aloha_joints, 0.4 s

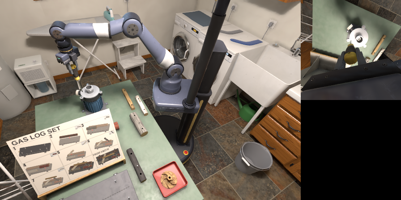R joints -12 48 39 0 92 -143, 637 128 1152, 0 1 -100, -42 -91 -1, 31. Torso joints 572. Base. Camera 197 848 1724, 0 -68 -74, -100 -4 5
[-0.215, 0.842, 0.685, 0.007, 1.611, -2.494, 0.28, 0.572, 0.000, 0.000, 0.000]

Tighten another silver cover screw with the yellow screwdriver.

[-0.244, 0.881, 0.648, 0.007, 1.608, -2.462, 0.20, 0.572, 0.000, 0.000, 0.000]
